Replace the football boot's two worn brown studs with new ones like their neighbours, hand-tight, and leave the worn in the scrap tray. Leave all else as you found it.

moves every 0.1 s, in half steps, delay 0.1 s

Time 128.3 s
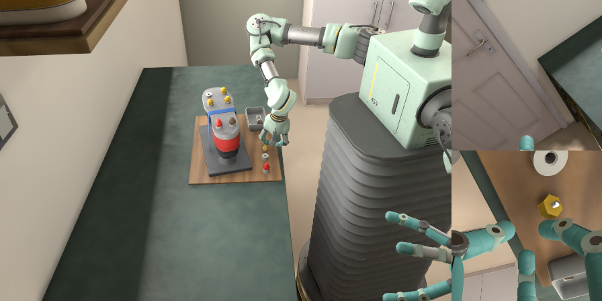C540 R529717515494595530431474568027t500478647i519511647m481511647e521629559 L561636337404507527527502596142t500582647i571459647m429459647e642691349

R494500494
R496498496i500500499
R497498497
Ri501500500
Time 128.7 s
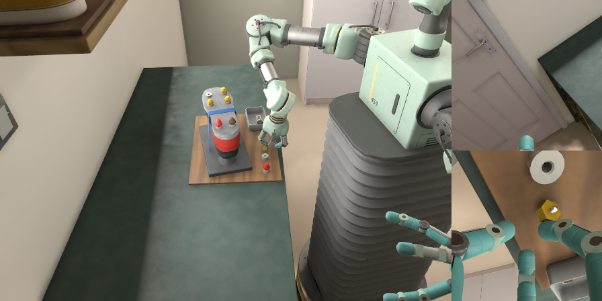C540 R528718514494595530431474568027t500478647i518511646m481511647e520630558 L561636337404507527527502596142t500582647i571459647m429459647e642691349

hold
hold
hold
R500500500i502500501
R497500497
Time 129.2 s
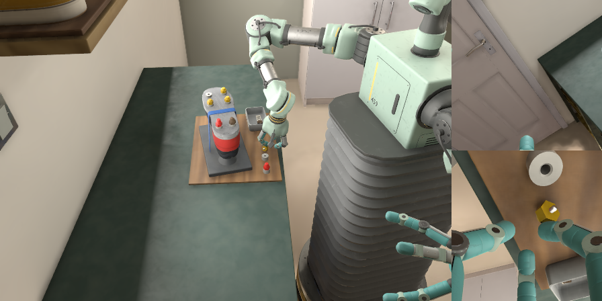C540 R528718514494595530431474568027t500478647i518511646m481511647e520630558 L561636337404507527527502596142t500582647i571459647m429459647e642691349

R496500496
R496500496
Ri504500502
hold
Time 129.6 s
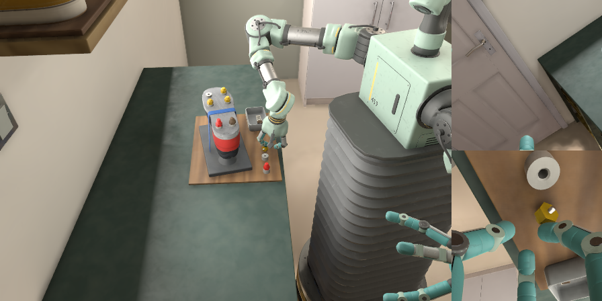C540 R527718513494595530431474568026t500478647i517511646m481511647e520630557 L562636337404507527527502596142t500582647i571459647m429459647e642691349

hold
Ri505499502
Ri506499502
hold
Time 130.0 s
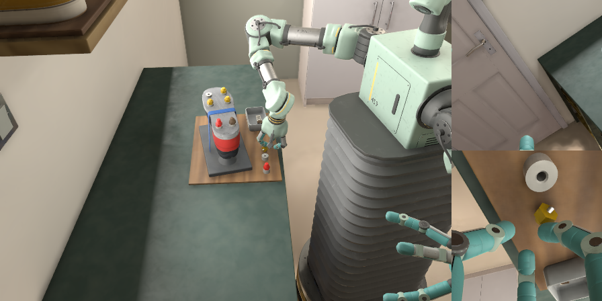C540 R527718513494595530431474568026t500478647i517511646m481511647e520630557 L562636337404507527527502596142t500582647i571459647m429459647e642691349

R500500503
R500500500i506499502
Ri506499502
R500500500
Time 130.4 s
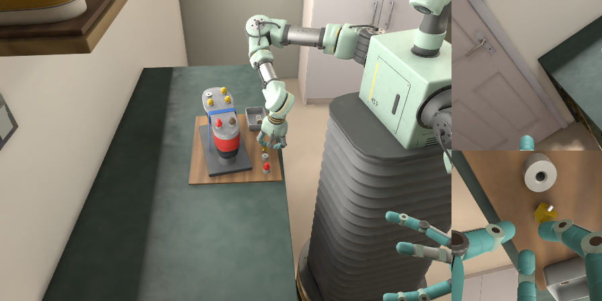C540 R527718512493595530431474568027t500478647i518511647m481511647e520629557 L561636337404507527527502596142t500582647i571459647m429459647e642691349

R500498500i506499501
R500496500
R499492501i507499501
R499488501
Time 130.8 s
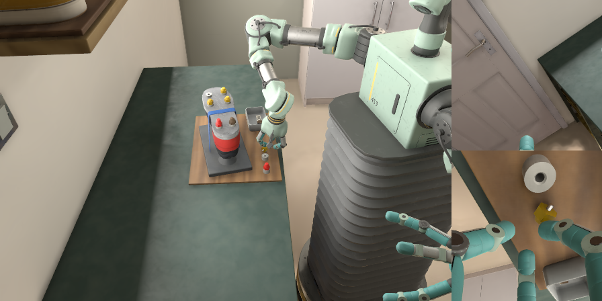C540 R527717512494595530431474568027t500478647i519511647m481511647e520629556 L561636337404507527527502596142t500582647i571459647m429459647e642691349

R501482501
R503476503i501500501
R503472503i496501500
R503472503i495501499
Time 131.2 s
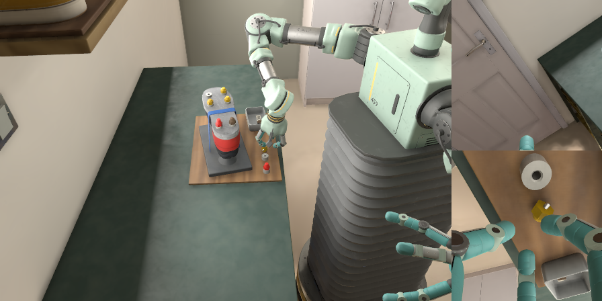C540 R527715512494595530431474568030t500478647i524510648m481511647e520628557 L561636337404507527527502596142t500582647i571459647m429459647e642691349

R501476501
hold
Ri499500500
Ri499500500
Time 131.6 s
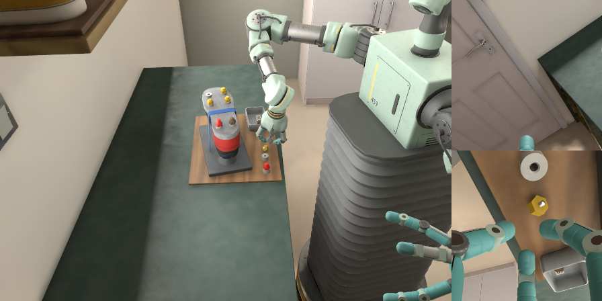C540 R527711512494595530431474568028t500478647i520511647m481511647e520625557 L561636337404507527527502596142t500582647i571459647m429459647e642691349

hold
hold
R507512510
R514526517
R519536521
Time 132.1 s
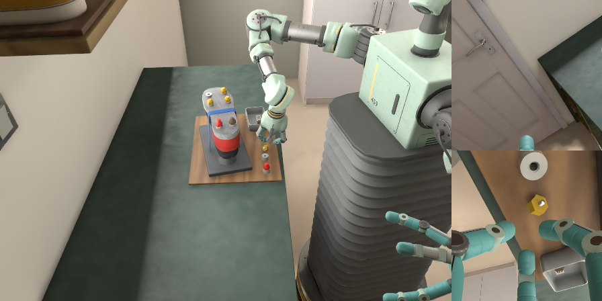C540 R527712512494595530431474568028t500478647i519511647m481511647e520625557 L561636337404507527527502596142t500582647i571459647m429459647e642691349

R519534521
R510524513
R503514503
R497506497
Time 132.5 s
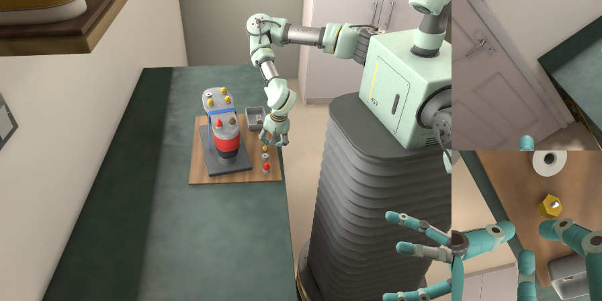C540 R529717515494595530431474568027t500478647i519511647m481511647e521629559 L561636337404507527527502596142t500582647i571459647m429459647e642691349

R494502494
R494500494
R494498494
R496498496
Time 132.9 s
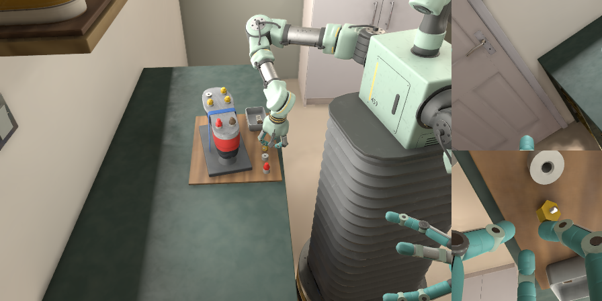C540 R528718514494595530431474568027t500478647i518511646m481511647e520630558 L561636337404507527527502596142t500582647i571459647m429459647e642691349

R496498496
hold
Ri503499501
R501498501
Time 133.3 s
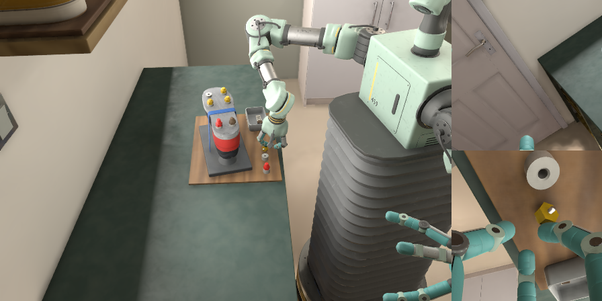C540 R527718513494595530431474568026t500478647i517511646m481511647e520630557 L561636337404507527527502596142t500582647i571459647m429459647e642691349

R501496501i504499501
hold
R503494503i504499501
R503490503
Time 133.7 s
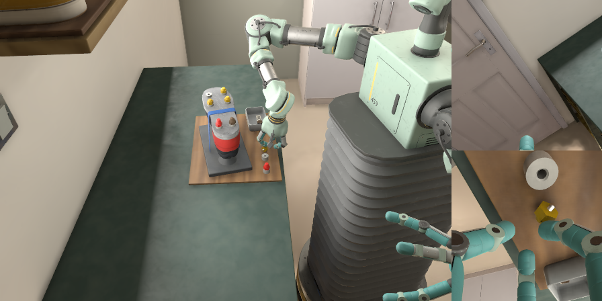C540 R527717513494595530431474568027t500478647i519511647m481511647e520629557 L561636337404507527527502596142t500582647i571459647m429459647e642691349

R503484503
R500478503i499501500
R500474503
R501472501
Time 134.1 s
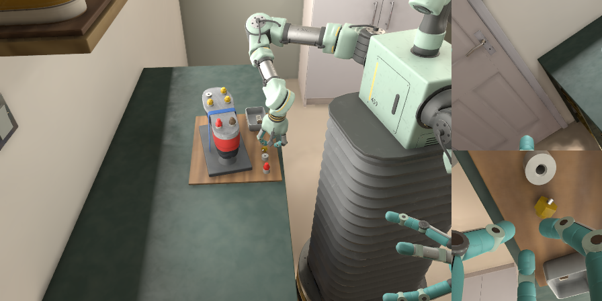C540 R527716513494595530431474568028t500478647i521510647m481511647e520628557 L561636337404507527527502596142t500582647i571459647m429459647e642691349

R501476501
R501484501
hold
hold
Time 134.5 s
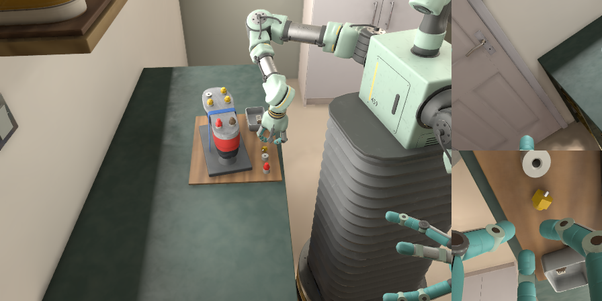C540 R527712513494595530431474568028t500478647i520511647m481511647e521625558 L561636337404507527527502596142t500582647i571459647m429459647e642691349

R503496503
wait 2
R500498503496504501500
R499498504493508504500
R499498507486514506500
